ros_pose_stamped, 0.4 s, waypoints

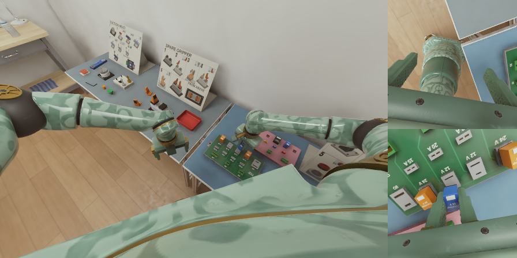R 322 -350 71, 0 0 -100, 94 34 0, 20. L 348 -8 157, 0 0 -100, 0 -100 0, 110. Base. Camera 85 -21 701, 54 -17 -83, -30 -96 0
right_pose: {position: {x: 0.3221, y: -0.3498, z: 0.0715}, orientation: {x: -0.575, y: -0.818, z: -0.002, w: 0.002}}
right_gripper: {position: 0.0198}
left_pose: {position: {x: 0.3477, y: -0.0080, z: 0.1565}, orientation: {x: -1.000, y: -0.001, z: 0.000, w: 0.000}}
left_gripper: {position: 0.1100}
base: {forward: 0.0000, left: 0.0000, turn_left: 0.000}

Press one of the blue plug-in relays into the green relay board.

right_pose: {position: {x: 0.3168, y: -0.3372, z: 0.0635}, orientation: {x: -0.467, y: -0.884, z: 0.000, w: 0.002}}
right_gripper: {position: 0.0000}
left_pose: {position: {x: 0.3476, y: -0.0080, z: 0.1566}, orientation: {x: -1.000, y: -0.001, z: 0.000, w: 0.000}}
